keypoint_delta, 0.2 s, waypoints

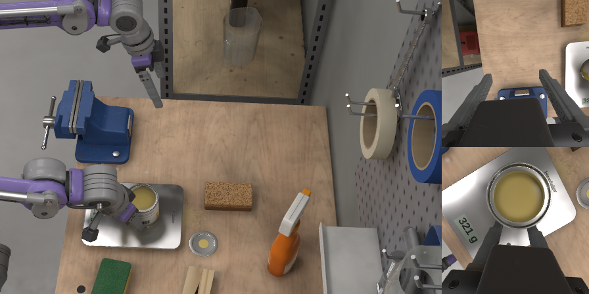R -132 1352 780, 18 95 25, 81 0 -59, 40. L -80 1217 1052, 26 97 0, -1 0 -100, 80. Camera 1396, 4 81 59, 100 -5 0

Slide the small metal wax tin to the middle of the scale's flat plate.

R499497498503499497496499503 L500500500
